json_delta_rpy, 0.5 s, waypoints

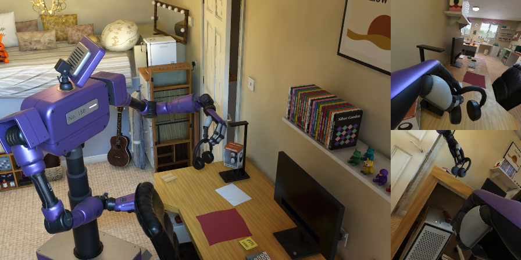R 356 242 568, 48 43 -77, 68 38 63, 0, tips 37 77 140, 31 82 217, 11 76 130, -17 70 116, -39 68 104. L 659 605 1015, -3 -70 -71, -98 16 -12, 14, tips 27 -58 217, 37 -97 220, 6 -98 219, -22 -93 212, -48 -95 191. Camera 1604 -1520 2245, -40 80 -44, 90 44 0

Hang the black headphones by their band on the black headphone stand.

{"right": {"position": {"x": 0.0, "y": 0.0, "z": 0.4}, "rotation": {"roll": 0.0, "pitch": 0.0, "yaw": 0.1}, "thumb": {"thumb_x": 0.0, "thumb_y": 0.1, "thumb_z": 0.0}, "index": {"index_x": -1.1, "index_y": 2.4, "index_z": 0.7}, "middle": {"middle_x": 0.0, "middle_y": 0.1, "middle_z": 0.0}, "ring": {"ring_x": 0.0, "ring_y": 0.0, "ring_z": -0.1}, "little": {"little_x": -0.5, "little_y": 0.3, "little_z": -0.3}}, "left": {"position": {"x": -6.7, "y": -1.2, "z": 50.4}, "rotation": {"roll": -1.3, "pitch": 0.3, "yaw": 19.3}, "grip": 0.00, "thumb": {"thumb_x": 1.1, "thumb_y": -32.0, "thumb_z": -11.0}, "index": {"index_x": -1.8, "index_y": 20.0, "index_z": -8.0}, "middle": {"middle_x": 0.6, "middle_y": 8.3, "middle_z": -3.8}, "ring": {"ring_x": 0.5, "ring_y": 3.3, "ring_z": -1.2}, "little": {"little_x": 0.1, "little_y": -0.6, "little_z": 0.0}}}
